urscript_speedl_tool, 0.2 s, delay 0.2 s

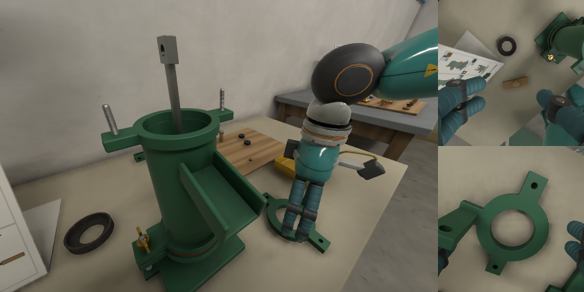R 157 258 216, 0 100 1, -48 0 -88, 114, tips 0 -66 146, 12 65 146, -12 65 147. L -239 -72 170, 0 100 0, 97 0 -23, 52, tips 0 35 145, 12 -33 146, -12 -35 146. Base. Head 0 30. Camera 311, 0 50 87, 100 0 0

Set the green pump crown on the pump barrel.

speedl(in_tool([-0.011, 0.001, 0.036, 0.00, 0.00, 0.00]), a=5) # right
rq_move(23) # right
set_thumb([0.000, 0.000, 0.000]) # right
set_index([0.000, 0.000, 0.000]) # right
set_middle([0.000, 0.000, 0.000]) # right
speedl(in_tool([0.000, 0.000, 0.000, 0.00, 0.00, 0.00]), a=5) # left
rq_move(150) # left
set_thumb([0.000, 0.000, 0.000]) # left
set_index([0.000, 0.000, 0.000]) # left
set_middle([0.000, 0.000, 0.000]) # left
set_base([0.000, 0.000, 0.00])
set_head([0.00, 0.00])
